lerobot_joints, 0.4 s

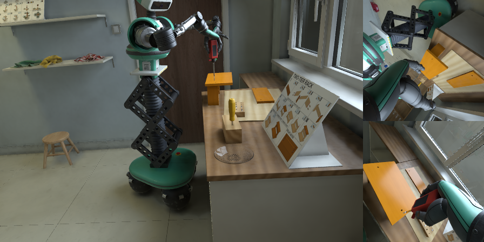R joints 87 59 -70 132 72 -75 44, 407 -91 1085, 0 1 -100, 86 50 0, 35, tips 16 23 124, 22 73 126, 4 73 125, -12 73 121, -27 68 109. L joints 53 82 -40 92 -49 90 0, 458 345 1090, 61 -65 -44, 76 35 54, 88, tips 15 5 124, 24 -98 125, 6 -98 125, -10 -40 66, -21 -39 60. Torso joints 295. Base. Camera 504 -1766 1291, -18 92 -36, 98 16 -9
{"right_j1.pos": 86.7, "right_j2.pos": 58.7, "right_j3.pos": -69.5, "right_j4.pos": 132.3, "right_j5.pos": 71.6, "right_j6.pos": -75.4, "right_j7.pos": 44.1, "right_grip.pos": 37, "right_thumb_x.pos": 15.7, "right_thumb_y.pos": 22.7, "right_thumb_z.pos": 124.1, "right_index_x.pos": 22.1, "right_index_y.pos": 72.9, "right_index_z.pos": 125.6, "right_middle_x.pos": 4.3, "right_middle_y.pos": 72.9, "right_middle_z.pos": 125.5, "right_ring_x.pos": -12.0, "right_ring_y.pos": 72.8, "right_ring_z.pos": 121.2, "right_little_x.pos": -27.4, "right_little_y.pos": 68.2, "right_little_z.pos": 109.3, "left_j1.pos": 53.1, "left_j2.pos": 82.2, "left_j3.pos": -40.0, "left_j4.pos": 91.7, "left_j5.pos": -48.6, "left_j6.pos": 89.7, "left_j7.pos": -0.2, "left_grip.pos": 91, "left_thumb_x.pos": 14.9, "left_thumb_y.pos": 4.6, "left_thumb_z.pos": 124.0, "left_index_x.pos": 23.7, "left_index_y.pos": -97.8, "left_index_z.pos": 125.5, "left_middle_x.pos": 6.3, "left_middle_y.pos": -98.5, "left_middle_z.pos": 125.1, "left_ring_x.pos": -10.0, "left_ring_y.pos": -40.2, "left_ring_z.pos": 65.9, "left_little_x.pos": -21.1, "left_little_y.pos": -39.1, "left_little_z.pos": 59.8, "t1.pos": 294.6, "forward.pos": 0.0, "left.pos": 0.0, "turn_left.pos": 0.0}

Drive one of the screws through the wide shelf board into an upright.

{"right_j1.pos": 87.1, "right_j2.pos": 56.2, "right_j3.pos": -70.2, "right_j4.pos": 131.6, "right_j5.pos": 70.0, "right_j6.pos": -76.9, "right_j7.pos": 45.8, "right_grip.pos": 21, "right_thumb_x.pos": 19.8, "right_thumb_y.pos": 69.7, "right_thumb_z.pos": 101.0, "right_index_x.pos": 19.6, "right_index_y.pos": 43.3, "right_index_z.pos": 114.5, "right_middle_x.pos": 4.4, "right_middle_y.pos": 56.3, "right_middle_z.pos": 119.2, "right_ring_x.pos": -11.7, "right_ring_y.pos": 65.6, "right_ring_z.pos": 119.6, "right_little_x.pos": -27.3, "right_little_y.pos": 68.6, "right_little_z.pos": 109.3, "left_j1.pos": 53.1, "left_j2.pos": 82.2, "left_j3.pos": -40.0, "left_j4.pos": 91.7, "left_j5.pos": -48.6, "left_j6.pos": 89.7, "left_j7.pos": -0.3, "left_grip.pos": 92, "left_thumb_x.pos": 14.7, "left_thumb_y.pos": 5.2, "left_thumb_z.pos": 124.7, "left_index_x.pos": 23.2, "left_index_y.pos": -97.9, "left_index_z.pos": 125.5, "left_middle_x.pos": 5.8, "left_middle_y.pos": -98.6, "left_middle_z.pos": 125.0, "left_ring_x.pos": -10.1, "left_ring_y.pos": -40.4, "left_ring_z.pos": 65.9, "left_little_x.pos": -20.7, "left_little_y.pos": -39.1, "left_little_z.pos": 59.8, "t1.pos": 294.7, "forward.pos": 0.0, "left.pos": 0.0, "turn_left.pos": 0.0}
